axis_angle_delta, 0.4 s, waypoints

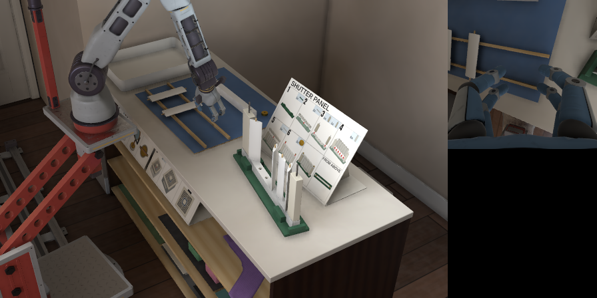R 634 -168 142, 30 27 -92, 12 -96 -24, 54, tips 18 -35 147, 18 35 147, -18 35 147, -18 -34 147. Base. Camera -585 -1760 1404, 51 63 -58, 78 -63 0

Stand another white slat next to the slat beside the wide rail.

position: 3.3 14.9 -2.6; rotation: -0.54 0.75 -0.37 17.7; gripper: 5.4; index: 0.0 -0.1 0.0; middle: 0.0 0.0 0.0; ring: 0.0 -0.1 0.0
base: 0.0 0.0 0.0
